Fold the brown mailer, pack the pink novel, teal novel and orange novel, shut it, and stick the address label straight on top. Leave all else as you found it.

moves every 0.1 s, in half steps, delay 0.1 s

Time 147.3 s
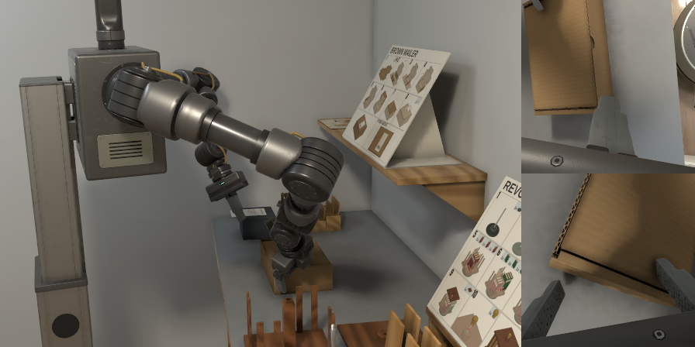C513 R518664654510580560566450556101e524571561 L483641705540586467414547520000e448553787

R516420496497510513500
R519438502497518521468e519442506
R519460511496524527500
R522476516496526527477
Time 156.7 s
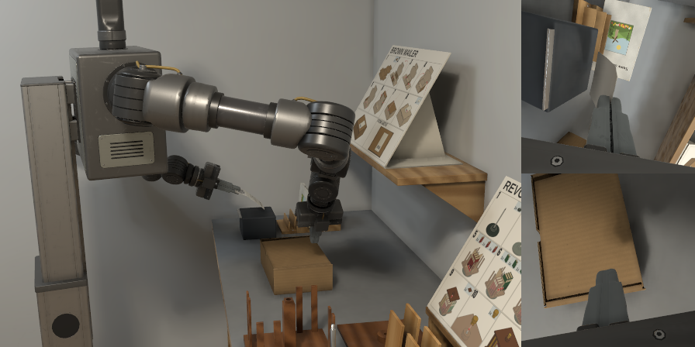C513 R531643660492585553599500515000e530555569 L480637771592537510537407504000e357591775

L539492399500498500500
L541496396500498500500
L538496395500496500500
L538496395
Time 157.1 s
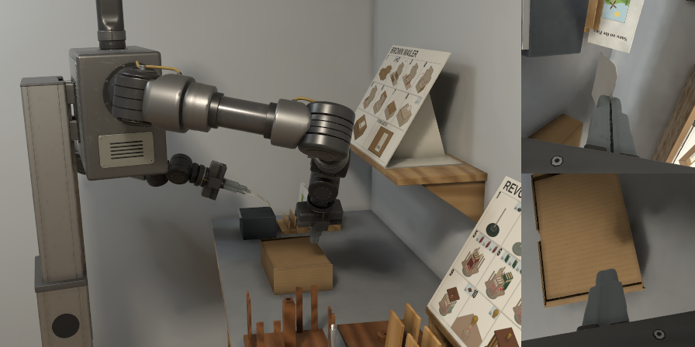C513 R531643660492585553599500515000e530555569 L487634752592537512537407505000e361606763

L538498395
L541500396
L539504397
L540506399
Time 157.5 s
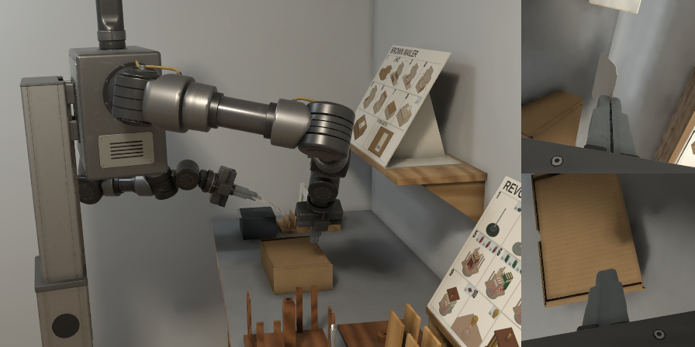C513 R531643660492585553599500515000e530555569 L495633731592537513537407505000e369623739

L539504397
L539504397
L539504397
L539504399
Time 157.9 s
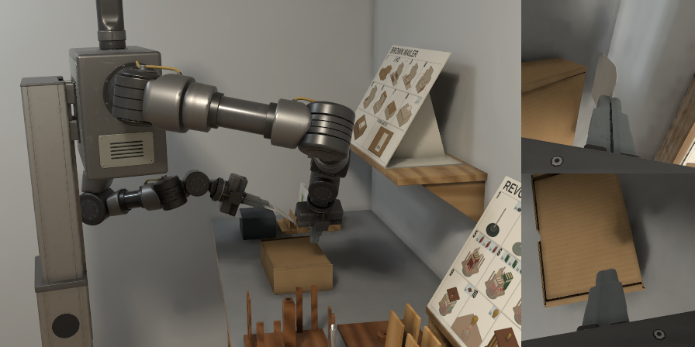C513 R531643660492585553599500515000e530555569 L504634708592537513537407505000e381631705

L540508399
L539514399e544494419
L532522418e540500464
L522530446e529502492
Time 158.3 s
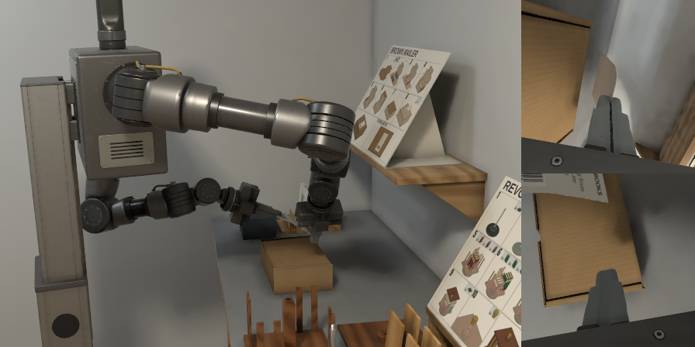C513 R531643660492585553599500515000e530555569 L511636690592537513537407505000e387630690

L512526476
hold
L500502500
hold
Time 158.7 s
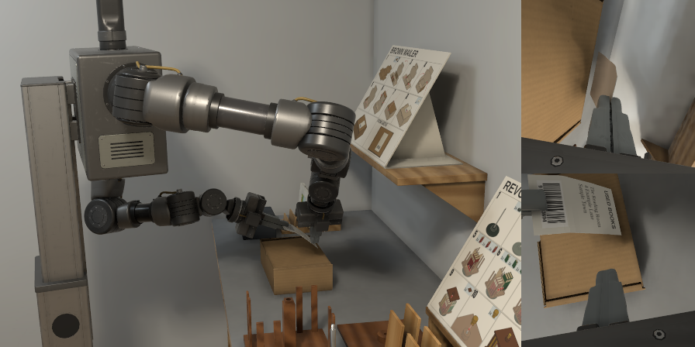C513 R531643660492585553599500515000e530555569 L515640682592537513537407505000e391631689

hold
R503500496 L501500488e505500497
R504500491 L503500479e509500495
R505500488 L503502476e513500498
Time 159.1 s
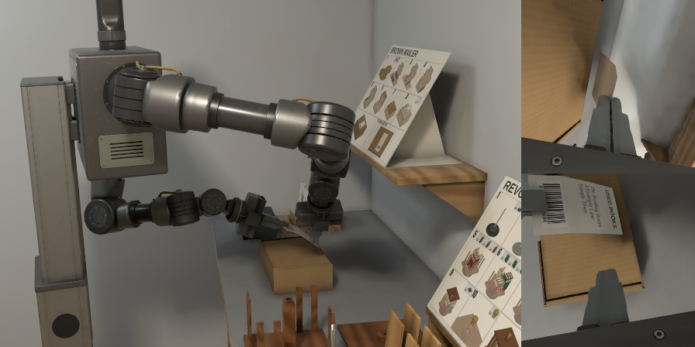C513 R531643660492585553599500515000e530555568 L515641681592537513537407505000e392631688

R503500489 L502504481e513500503
R502504504 L501510488e507502505
R501510520 L500516496e503502505
R500516536 L500522500
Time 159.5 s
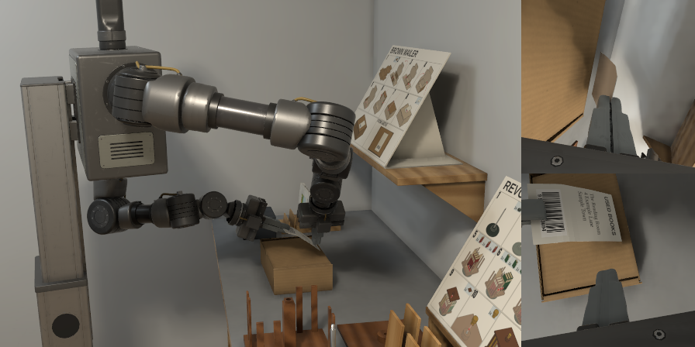C513 R532644659492585553599500515000e530556569 L515642678592537513537407505000e394631689

R500520545 L498526501
R500522549 L494528501
R500522549 L488530499
R502522548 L486530498
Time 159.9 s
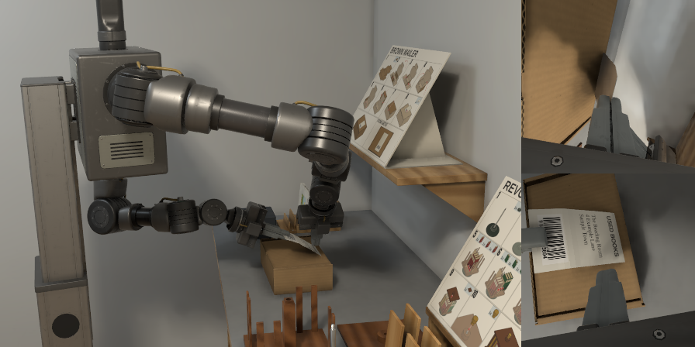C513 R532647667492585553599500515000e530558576 L515646678592537513537407505000e393631690

R500524549 L485528497
R501526547 L487526497
R500526545 L490524498
R500524536 L493518499
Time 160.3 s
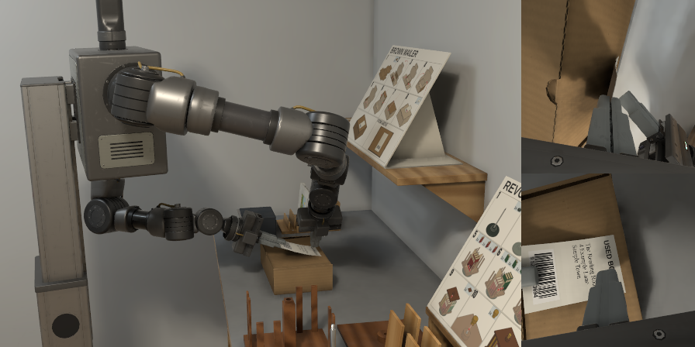C513 R532652677492585553599500515000e529563586 L512652677592537513537407505000e390631692

R499518525 L496512500
R500516513 L498508501
R500516504 L500504500500500500512
L500498500
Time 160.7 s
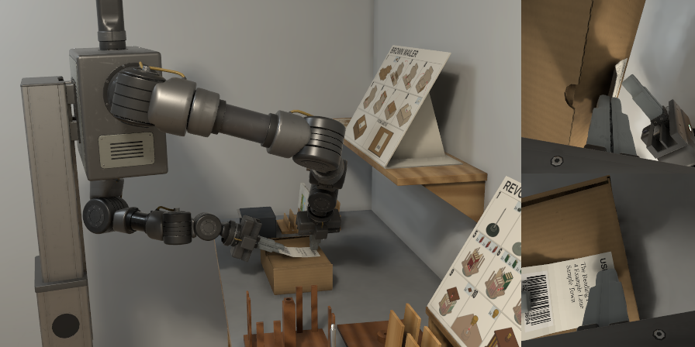C513 R532656682492585552599500515000e528566592 L511655677592537513537407505000e390631692

hold
R500506500 L500498500
L497498499
L487498497
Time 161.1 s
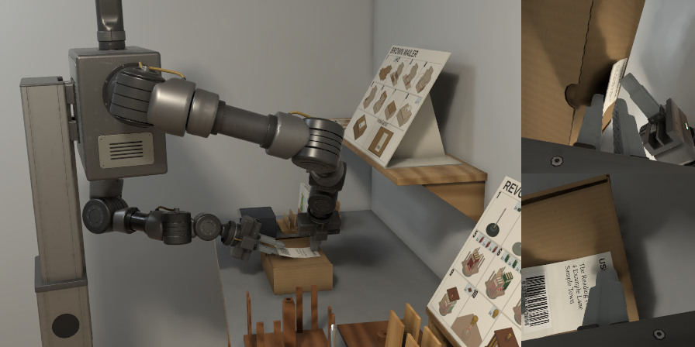C513 R532657682492585553599500515000e528567593 L511655677592537513537407505012e389631692

L476500497
L467500497
L462498497
L455500496
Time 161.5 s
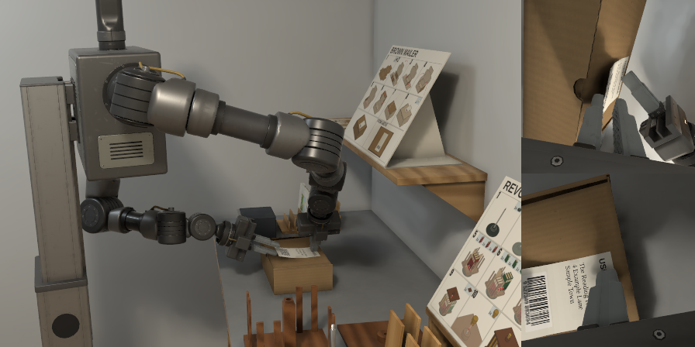C513 R532657682492585553599500515000e528567593 L506655676592537513537407505012e386631692

L450506494500500500496
L457526504
L472546515500498500488
L492550515
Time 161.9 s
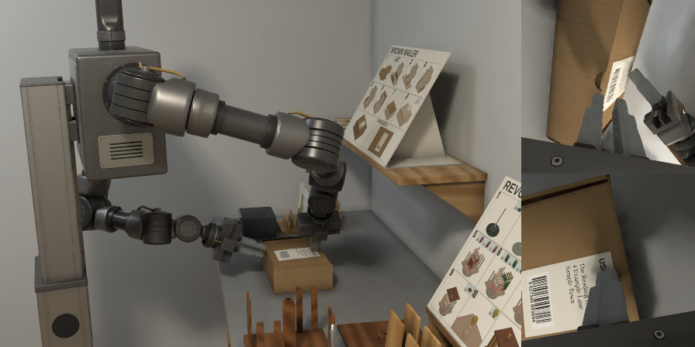C513 R532657682493585553599500515000e528567593 L497656676592537513537407505010e377630693

L511540508500500500500
L520524503
L516508501
R496506500 L510500502
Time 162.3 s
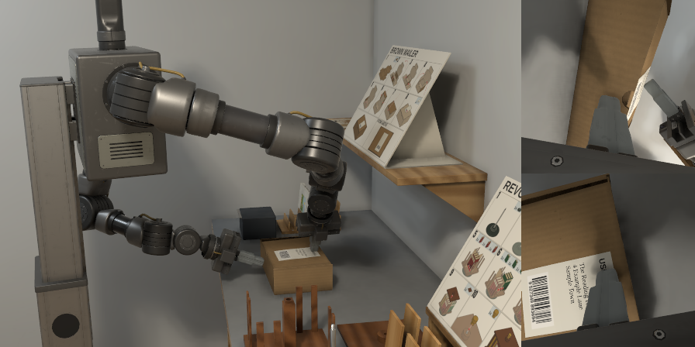C513 R532657682492585553599500515000e528567593 L498664678592537514537407505000e378630695

R490506498
R480506497
R470506495 L500500500
R463506494
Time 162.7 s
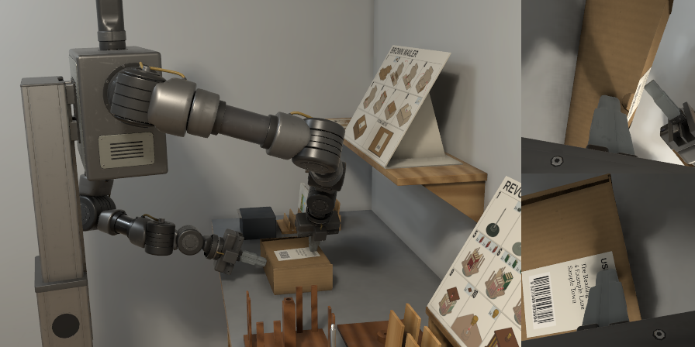C513 R531657682493585553599499514000e528567592 L499664678592537514537407505000e379630695

R461506493
R459506494
R461506495
R459506494
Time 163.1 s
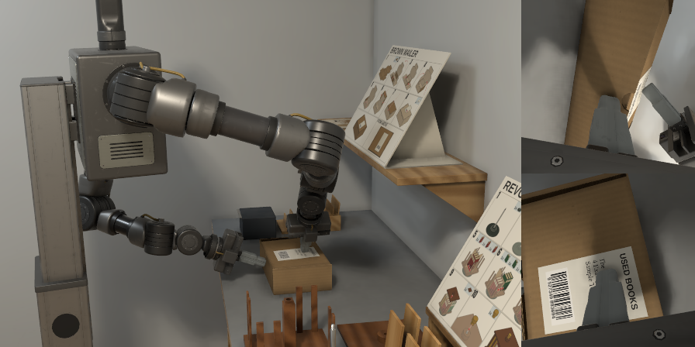C513 R525657681493585553599499514000e528568590 L498664678592537514537407505000e379630695

R461506493
R460506496e499502498
R461506495
R461506495
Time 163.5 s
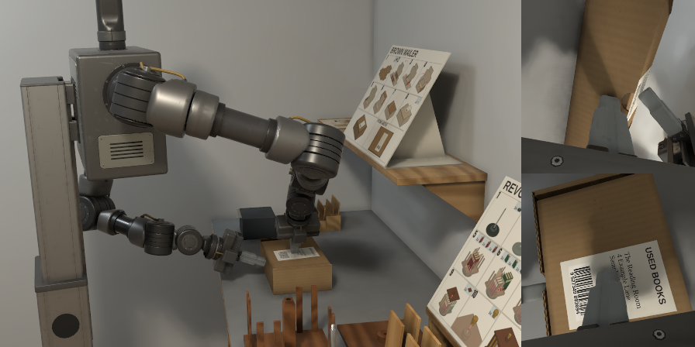C513 R518658680493585553599499514000e528569589 L498664678592537514537407505000e379630695

R461506495
R461506495
R464506496
R469506496
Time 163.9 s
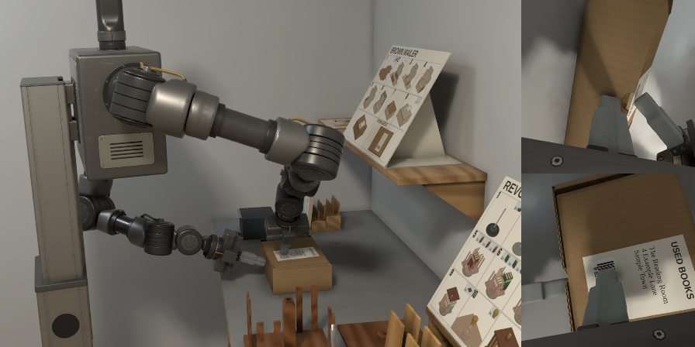C513 R510658679494585553599498514000e527570588 L498664678592537514537407505000e379630695

R474506498
R483506497
hold
hold
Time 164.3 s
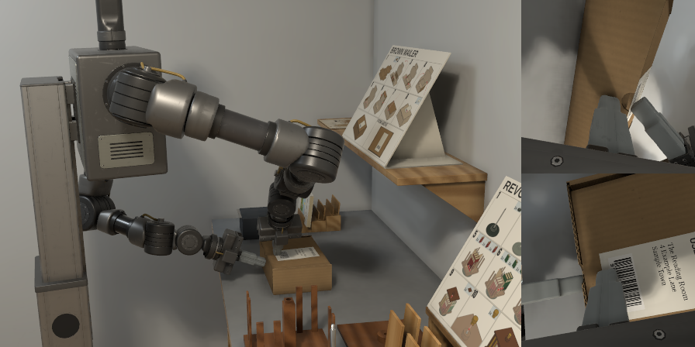C513 R507658679493585553599499514000e527571588 L498664678592537514537407505000e379630695

hold
R500486496 L491496500500500500511
R502464486499500503516 L479488499500500500532
R510438466 L460476505
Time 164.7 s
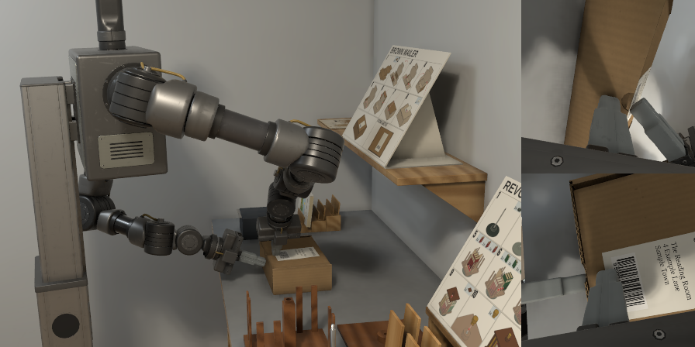C513 R506658678492585552599500515000e527570587 L498664678592537514537407505000e379630695

R510430441500500500533 L447464516500500500536
R513428424 L444456535
R513436419500500500535 L449454551500500500517
R514438417e498442413 L455454561
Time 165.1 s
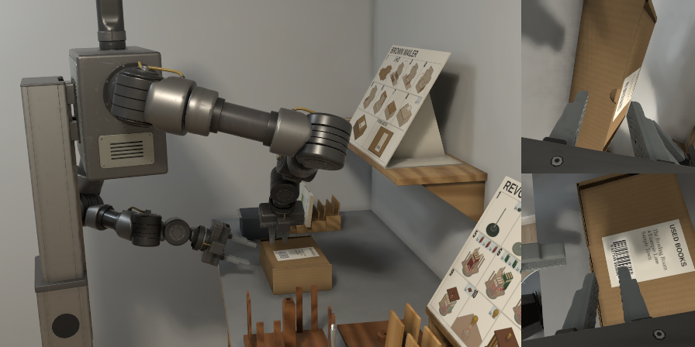C513 R508644668493585553599500514030e530561576 L489658681592538513537407505045e369628699

R512442422500498500515e493444416 L458456559499500498505
R511450434e490450429 L466464551
R508464449e489468443 L474472538
R504480473 L488484520
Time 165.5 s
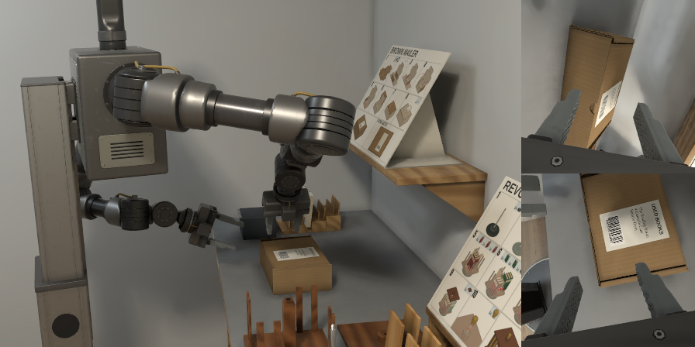C513 R511632651493584553599499515060e528549556 L480648693592537513537407505060e358624711

hold
R501500502 L501502502
hold
hold
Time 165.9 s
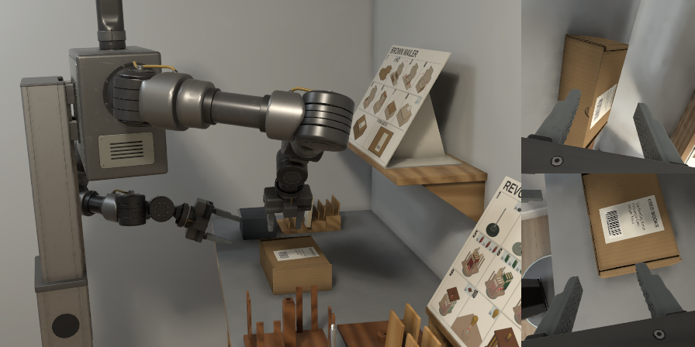C513 R511630649492585553599500515060e528548555 L479647695592537513537407505060e358624711

hold
hold
hold
R500500500
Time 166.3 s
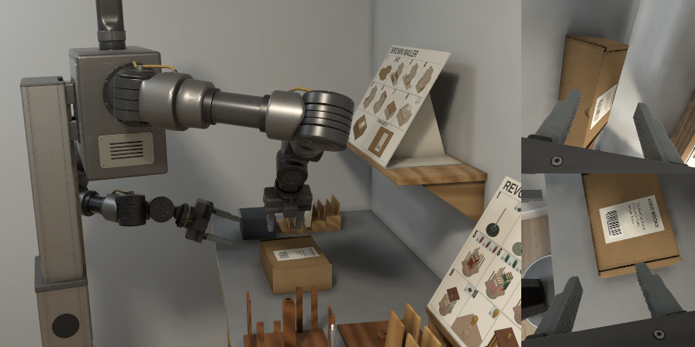C513 R511630649492585553599500515060e528548555 L479647695592537513537407505060e358624711

hold
hold
hold
hold
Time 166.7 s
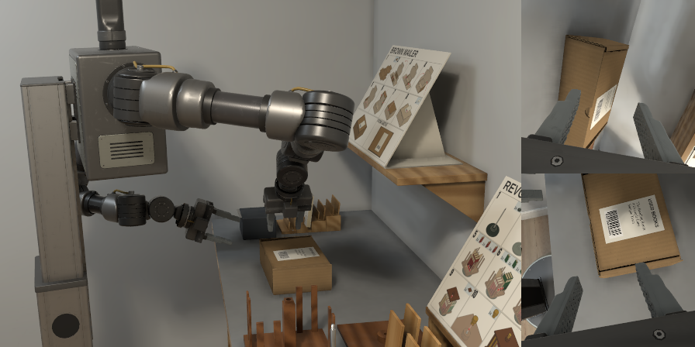C513 R511630649492585553599500515060e528548555 L479647695592537513537407505060e358624711

hold
hold
hold
hold
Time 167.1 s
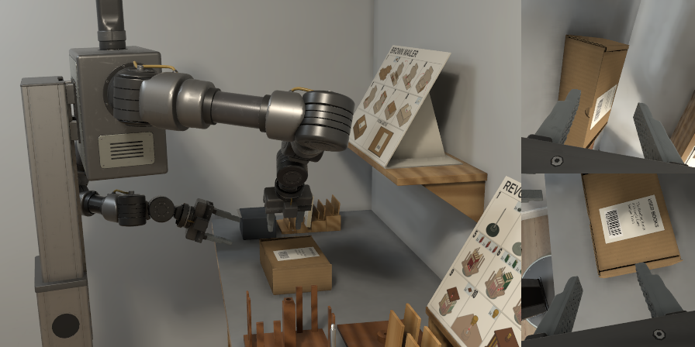C513 R511630649492585553599500515060e528548555 L479647695592537513537407505060e358624711

done
